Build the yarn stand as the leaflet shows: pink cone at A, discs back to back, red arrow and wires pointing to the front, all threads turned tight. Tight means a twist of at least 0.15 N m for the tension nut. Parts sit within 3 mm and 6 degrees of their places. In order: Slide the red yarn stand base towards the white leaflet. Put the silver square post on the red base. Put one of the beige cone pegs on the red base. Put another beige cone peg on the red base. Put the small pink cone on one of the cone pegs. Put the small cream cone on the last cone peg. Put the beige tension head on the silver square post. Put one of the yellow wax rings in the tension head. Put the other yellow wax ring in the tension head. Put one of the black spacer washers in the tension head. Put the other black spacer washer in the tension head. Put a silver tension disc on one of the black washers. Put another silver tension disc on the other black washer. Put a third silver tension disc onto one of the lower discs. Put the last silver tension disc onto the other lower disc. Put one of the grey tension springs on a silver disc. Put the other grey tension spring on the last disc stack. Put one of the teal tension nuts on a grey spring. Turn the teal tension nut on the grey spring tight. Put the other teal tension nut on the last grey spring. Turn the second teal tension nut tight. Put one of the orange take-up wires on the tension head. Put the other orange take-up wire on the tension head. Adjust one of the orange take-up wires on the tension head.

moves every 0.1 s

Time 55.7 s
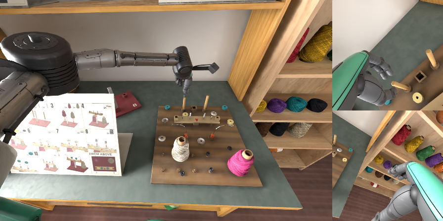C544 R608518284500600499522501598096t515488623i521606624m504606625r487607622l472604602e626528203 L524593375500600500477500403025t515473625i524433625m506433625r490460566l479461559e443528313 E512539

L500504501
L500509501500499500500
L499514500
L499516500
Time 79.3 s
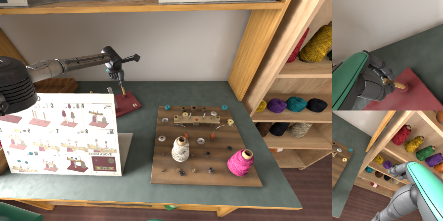C544 R608518284500600499522501598096t515488623i521606624m504606625r487607622l472604602e626528204 L440600408496600501537503407003t515463624i524446625m506443625r490457556l478458551e417535308 E512539

Lt500501500i500498500m500498500
Lt500502500i500497500m500498499
Lt500503500i500496500m500497500
Lt500506500i500493501m500494500r500501502l500500502
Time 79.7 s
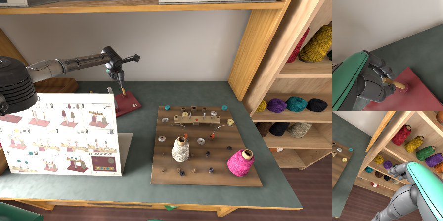C544 R605515288500600499521501598096t515488623i521606624m504606625r487607622l472604602e624524208 L436597411496600501538503408010t515466624i524442625m506439626r490457556l478458551e414531309 E512539

Li500494501m500496500r500502506l501502505
Lr500501505l500502503
Lt500501500i500499500m500501500r500501503l501502505
L500495500t500505500i500494500m500496500r500502503l500500503
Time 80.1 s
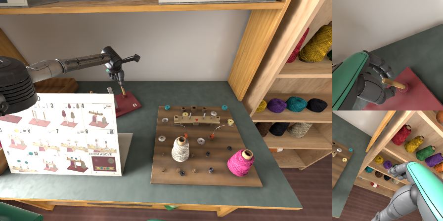C544 R605515288500600499521501598096t515488623i521606624m504606625r487607622l472604602e624524208 L436597411496600501538503408018t515470624i524437625m506436625r490459561l478460556e414531310 E512539

L500489500t500510500i500489500m500490500r500502503
L503478498t500515500i500484500m500485500r500501503l500500502
L507468494t500518500i500483500m500483500
L515462487500501500500t500516500i500484500m500484500r500499502e491480495
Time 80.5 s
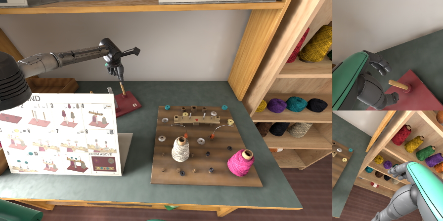C544 R605515288500600499521501598096t515488623i521606624m504606625r487607622l472604602e624524207 L437589410496600501538503408047t515484624i524422626m506422626r490461564l478460559e413528309 E512539

L523463479t500511500m500490500e490480494
L532468472499503500500l501501501e490481493
L538473467499505500500e490484492
L543481463499507500500
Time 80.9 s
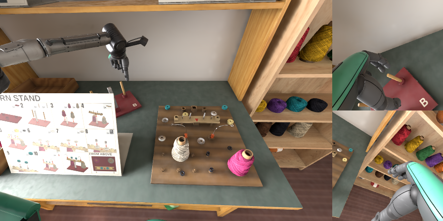C544 R605515288500600499521501598096t515488623i521606624m504606625r487607622l472604602e624524207 L450575398495600502534503406068t515495624i524411626m506412626r490460566l479461560e409521306 E512539

L545486462499507499500
L547491461499508499500
L547493461499509499500
L547497460499510500500e503493501
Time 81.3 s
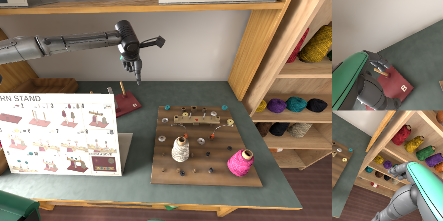C544 R608519284500600499522501598096t515488623i521606624m504606625r487607622l472604602e626528204 L472575380497600502522503402068t515495624i524411626m506412626r490460566l479461560e410522303 E512539

L546498460498511500500e507492502
L547500460498511499500e509494504
L547501460499512499500e511496505
L546503461499512499500e514497506
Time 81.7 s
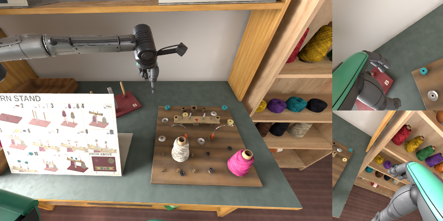C544 R608519284500600499522501598096t515488623i521606624m504606625r487607622l472604602e626528204 L490575364497600502506502400068t515495624i524411626m506412626r490460566l479461560e413520304 E512539

L546502461499512499500e517497507
L546503461499512499500e520497508
L546505460499512500500e523498509
L546506461499511500500e526498510
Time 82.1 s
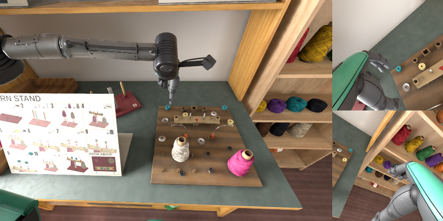C544 R608519284500600499522501598096t515488623i521606624m504606625r487607622l472604602e626528204 L508577348498600502490501401068t515495624i524411626m506412626r490460566l479461560e421518307 E512539

L546506461499511499500e529499509
L545506461499511499500e531498508
L545507461499511499500
L545508461499510499500
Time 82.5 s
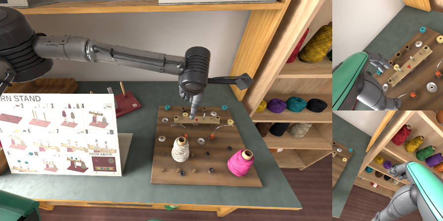C544 R608519284500600499522501598096t515488623i521606624m504606625r487607622l472604602e626528204 L524579334499600501477501403068t515495624i524411626m506412626r490460566l479461560e433518310 E512539

L546508461499509499500
L546509462500509499500e543502503
L545510462500508500500e546501500
L544511462500507500500e546504498
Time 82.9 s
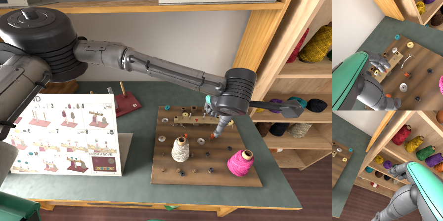C544 R608519284500600499522501598096t515488623i521606624m504606625r487607622l472604602e626528204 L544583316499600500464500407068t515495624i524411626m506412626r490460566l479461560e451519312 E512539

L544512461499505499500e548507495
L542513463500503499500
L539514466500502499500
L531514474e535521492
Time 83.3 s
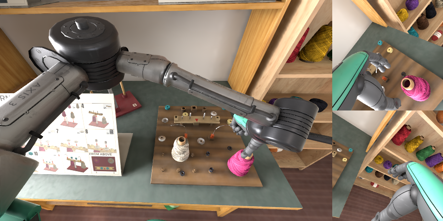C544 R605515288500600499521501598096t515488623i521606624m504606625r487607622l472604602e624524207 L558585305500600500461500408068t515495624i524411626m506412626r490460566l479461560e466518311 E512539

L520513483e521527496
L509509492e509522499
Le502511500
hold
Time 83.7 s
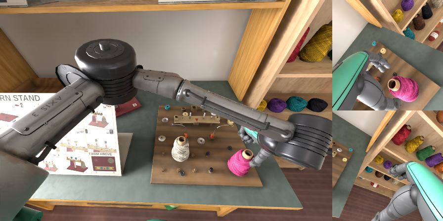C544 R605515288500600499521501598096t515488623i521606624m504606625r487607622l472604602e624524207 L561588302500600500461500408068t515495624i524411626m506412626r490460566l479461560e472526310 E512539

hold
hold
L499506500
L499512501e499513501
L498518501e499523501
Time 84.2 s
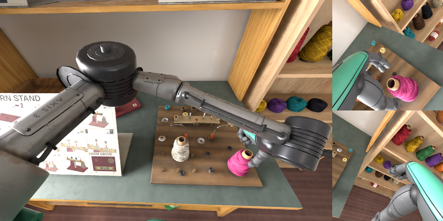C544 R608518284500600499522501598096t515488623i521606624m504606625r487607622l472604602e626528203 L564593299500600500460500408068t515495624i524411626m506412626r490460566l479461560e475532308 E512539

L499520501e499527500
L499520500e499524499
L500516499e500519498
L500510499e500511499
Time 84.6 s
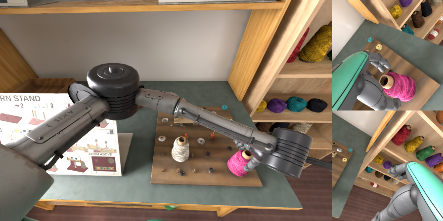C544 R605515288500600499521501598096t515488623i521606624m504606625r487607622l472604602e624524208 L561598303500600500461500408068t515495624i524411626m506412626r490460566l479461560e471538310 E512539

Le499505500
hold
Lt500497500i500502500m500503500
Lt500494500i500504500m500505500
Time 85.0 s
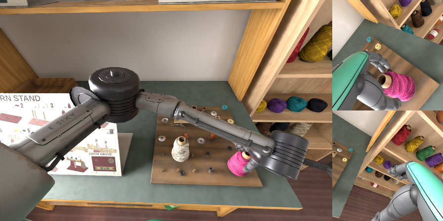C544 R605515288500600499521501598096t515488623i521606624m504606625r487607622l472604602e624524207 L561599302500600500461500408068t515495624i524411626m506412626r490460566l479461560e471539310 E512539

Li500504500
Lt500495500i500504500m500505500
Lt500496500i500505500m500505500
Lt500496500m500505500
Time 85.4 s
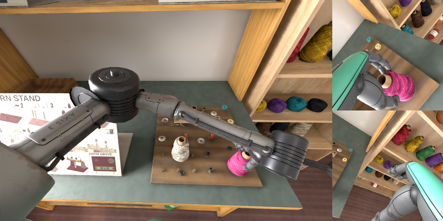C544 R605515288500600499521501598096t515488623i521606624m504606625r487607622l472604602e624524207 L561599302500600500461500408057t515489624i524416626m506418626r490460566l479461560e471539310 E512539

Lt500496500i500505500m500505500
Lt500496500i500505500m500506500
Lt500496500i500505500m500506500
Lt500501500i500506500m500501500
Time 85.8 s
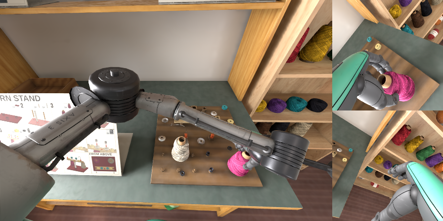C544 R605515288500600499521501598096t515488623i521606624m504606625r487607622l472604602e624524207 L561599303500600500461500408046t515485625i524423626m506424626r490460566l479461560e471539310 E512539

Li500506500
Lt500499500i500501500m500502499
Lt500492499i499501499m500504499l500500499
Lt501486498i499503499m500507498r500500497l500500498
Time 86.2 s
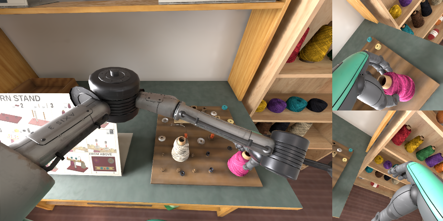C544 R605515288500600499521501598096t515488623i521606624m504606625r487607622l472604602e624524207 L561599303500600500461500408046t515486625i524425626m506425625r490460566l479461560e471539310 E512539

Lt501483498i499507499m500508498l501500497
Lt501485498r500500497
Li499508499m500509498r500500497l501499497
Lr500500497
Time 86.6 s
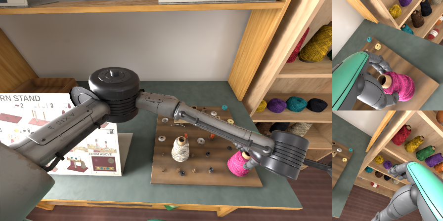C544 R605515288500600499521501598096t515488623i521606624m504606625r487607622l472604602e624524207 L561599302500600500461500408043t515484624i524425625m506425625r490460563l479461557e471539310 E512539

Ll500500498
Lt501485498r500500497l500500498
L499497500
L499493500r500499497l500499498e499502500
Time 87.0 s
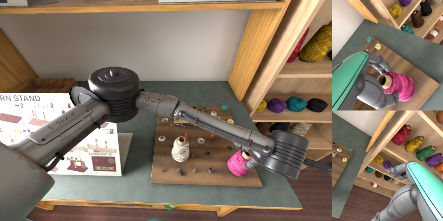C544 R605515288500600499521501598096t515488623i521606624m504606625r487607622l472604602e624524207 L561598302500600500461500408043t515484624i524426625m506425625r490460559l479460553e471539310 E512539

L498485501e496505501
L494477503e494502502
L484469508r500499499l500499499e484491507
L472465515500499501500e472479511
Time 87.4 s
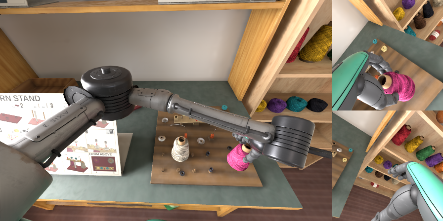C544 R605515288500600499521501598096t515488623i521606624m504606625r487607622l472604602e624524207 L557588305500600500461500408043t515484624i524426625m506425625r490459557l478459552e468539311 E512539

L462466521500498501500e462478512
L456469524500496500500r499499499l500499499e456483510
L453473526500494500500e453488507
L451477527500493500500e451490504
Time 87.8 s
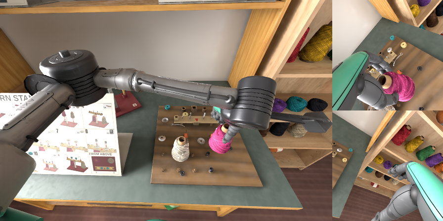C544 R605515288500600499521501598096t515488623i521606624m504606625r487607622l472604602e624524207 L542578313500600501466501406043t515484624i524426625m506425625r490458556l478458551e451532315 E512539

L450480527499492501500e450491501
L449482528499491501500e453493497
L449482528500490501500e453494494
L449484528500489500500e454494491
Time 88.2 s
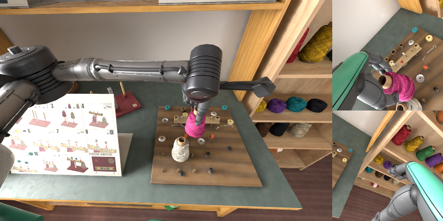C544 R608519284500600500522500598096t515488623i521606624m504606625r487607622l472604602e626528204 L523573322500600500478500402043t515484624i524426625m506425625r490458556l478458551e435533312 E512539

L448486527500488501500
L448486528500488501500
L448487528500488501500
L448488529500487500500
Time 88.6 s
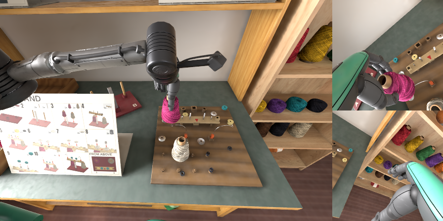C544 R608519284500600499522501598096t515488623i521606624m504606625r487607622l472604602e626528204 L502568334500600500495500400043t515484624i524426625m506425625r490458556l478458551e417531307 E512539

L448489528500487500500e464496481
L448489528500487500500e469496481
L448490528500487501500e471498481
L448490528500487501500e476498482
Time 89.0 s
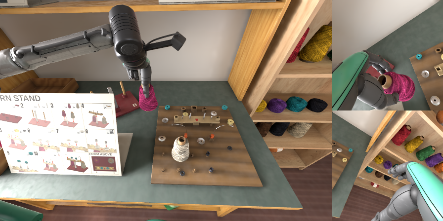C544 R608518284500600499522501598096t515488623i521606624m504606625r487607622l472604602e626528203 L484565344500600500510500401043t515484624i524426625m506425625r490458556l478458551e404530300 E512539

L448491528500487501500
L448492528500487500500t500485498i500507499r500499500
L448494529500488500500
L448495529501488500500
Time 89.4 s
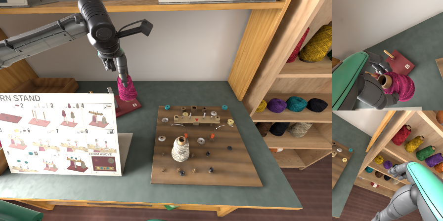C544 R605515288500600499521501598096t515488623i521606624m504606625r487607622l472604602e624524207 L458558360500600499530499405043t515484624i524426625m506425625r490457556l478458551e393527295 E512539

L447495528501488501500
L447495528501489501500
L448497528500490500500
L448499529500491500500
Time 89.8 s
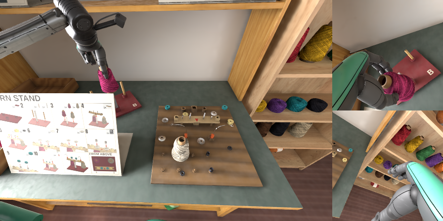C544 R605515288500600499521501598096t515488623i521606624m504606625r487607622l472604602e624524207 L439556370500600500543500410043t515484624i524426625m506425625r490457556l478458551e389528290 E512539

L448501529501491500500
L447502528501492501500
L448506527501494501500
L449511527501496501500e499500499
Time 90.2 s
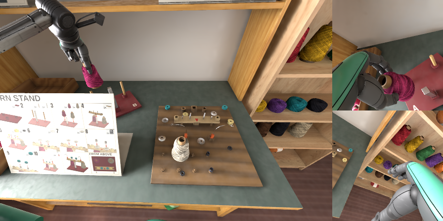C544 R605515288500600499521501598096t515488623i521606624m504606625r487607622l472604602e624524207 L418557381499600500552500415043t515484624i524426625m506425625r490457556l478458551e387529289 E512539

L455517525501497500500
L465521520
L478523513
L489520507
